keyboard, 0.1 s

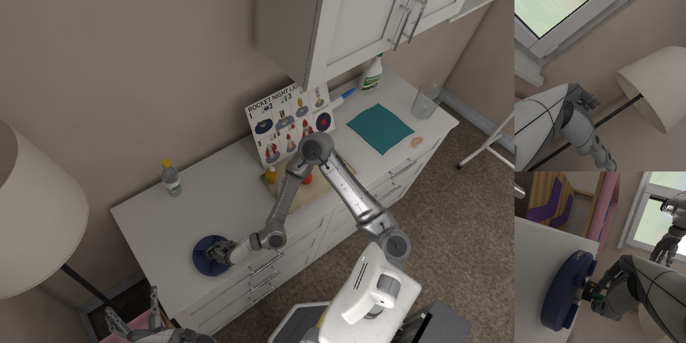R -129 1261 501, -83 37 42, -45 -1 -89, 4, tips 16 36 134, 21 65 136, 7 48 68, -11 46 60. L -318 1014 253, -49 -5 87, 87 3 49, 104, tips 9 10 133, 25 -112 135, 7 -113 135, -11 -113 131. Base. Camera 1333, 2 83 56, 100 -2 0

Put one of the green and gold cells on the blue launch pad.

R> z11 thumb 0 -1 0 index -1 2 0 middle 0 -1 3 ring 0 -1 3
